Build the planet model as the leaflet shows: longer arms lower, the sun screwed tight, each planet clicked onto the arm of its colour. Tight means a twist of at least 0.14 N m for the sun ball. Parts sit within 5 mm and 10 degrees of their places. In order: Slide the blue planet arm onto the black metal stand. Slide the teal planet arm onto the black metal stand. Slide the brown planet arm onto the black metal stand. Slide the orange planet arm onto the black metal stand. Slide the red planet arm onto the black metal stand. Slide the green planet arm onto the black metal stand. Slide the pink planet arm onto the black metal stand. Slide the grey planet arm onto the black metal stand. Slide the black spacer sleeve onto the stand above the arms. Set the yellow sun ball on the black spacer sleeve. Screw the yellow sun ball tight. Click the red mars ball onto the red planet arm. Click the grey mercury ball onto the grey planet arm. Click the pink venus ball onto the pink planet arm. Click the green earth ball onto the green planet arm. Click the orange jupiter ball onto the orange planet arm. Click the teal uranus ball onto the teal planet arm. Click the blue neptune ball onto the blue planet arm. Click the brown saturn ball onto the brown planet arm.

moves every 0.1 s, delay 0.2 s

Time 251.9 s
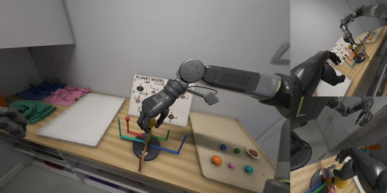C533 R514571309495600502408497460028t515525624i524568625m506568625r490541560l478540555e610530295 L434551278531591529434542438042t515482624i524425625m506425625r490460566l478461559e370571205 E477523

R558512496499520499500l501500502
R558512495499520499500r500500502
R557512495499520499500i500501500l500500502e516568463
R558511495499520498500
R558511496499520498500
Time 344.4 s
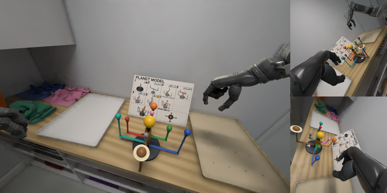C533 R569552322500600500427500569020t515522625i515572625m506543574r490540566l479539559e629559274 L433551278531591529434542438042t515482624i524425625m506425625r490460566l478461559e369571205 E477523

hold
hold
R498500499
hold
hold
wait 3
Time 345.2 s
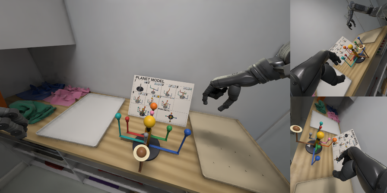C533 R568552322501600500427500569020t515522625i515572625m506543574r490540566l479539559e629559274 L433551278530591529434542438042t515482624i524425625m506425625r490460566l478461559e369571205 E477523

hold
hold
hold
hold
hold
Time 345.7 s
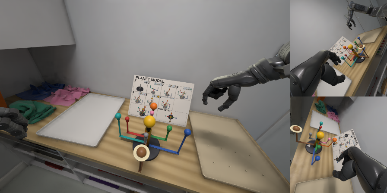C533 R568552322501600500427500569020t515522625i515572625m506543574r490540566l479539559e629559274 L433551278530591529434542438042t515482624i524425625m506425625r490460566l478461559e369571205 E477523

hold
hold
hold
hold
hold
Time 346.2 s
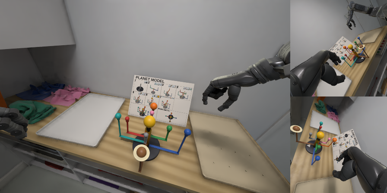C533 R568552322501600500427500569020t515522625i515572625m506543574r490540566l479539559e629559274 L433551278531591529434542438042t515482624i524425625m506425625r490460566l478461559e369571205 E477523

done
